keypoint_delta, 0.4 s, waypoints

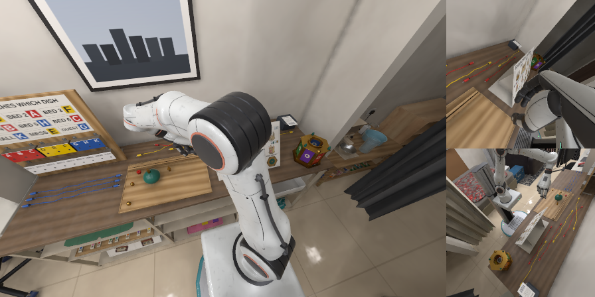R -162 559 482, 2 100 0, 93 -2 36, 26, tips 21 43 177, 34 90 178, 9 90 177, -14 57 94, -31 56 84. Base. Head -15 48. Camera 1596, 0 74 67, 100 0 0

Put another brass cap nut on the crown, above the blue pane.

R353512477503498489491500511t500500500i500499500m500500500r500500500l500500499 E500500
